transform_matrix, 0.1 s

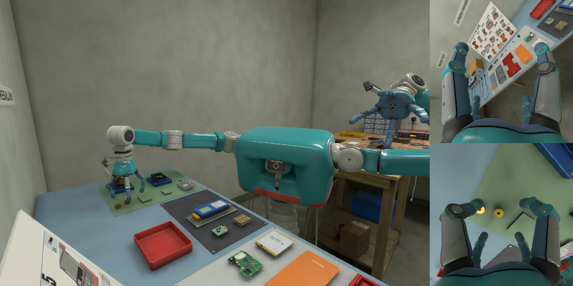R 631 -373 45, -1 -1 -100, -89 46 0, 80, tips 0 -47 123, 47 0 123, 0 47 123, -47 0 123. L 334 353 309, 89 -23 -38, -29 -95 -9, 126, tips 0 73 123, 73 0 123, 0 -73 123, -73 0 123. Base. Camera 1026 318 370, -79 -58 -20, -59 81 -2
right matrix: -0.463 -0.886 -0.010 0.631 -0.886 0.463 -0.008 -0.373 0.011 0.005 -1.000 0.045; gripper: 0.080; thumb: 0.000 -0.047 0.123; index: 0.047 0.000 0.123; middle: 0.000 0.047 0.123; ring: -0.047 0.000 0.123
left matrix: 0.344 -0.286 0.895 0.334 -0.188 -0.954 -0.233 0.353 0.920 -0.089 -0.382 0.309; gripper: 0.126; thumb: 0.000 0.073 0.123; index: 0.073 0.000 0.123; middle: 0.000 -0.073 0.123; ring: -0.073 0.000 0.123
base: 0.000 0.000 0.000

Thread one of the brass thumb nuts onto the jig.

right matrix: -0.451 -0.893 -0.008 0.635 -0.893 0.451 -0.006 -0.372 0.009 0.005 -1.000 0.042; gripper: 0.081
left matrix: 0.343 -0.286 0.895 0.334 -0.189 -0.954 -0.233 0.353 0.920 -0.089 -0.381 0.309
base: 0.000 0.000 -0.001
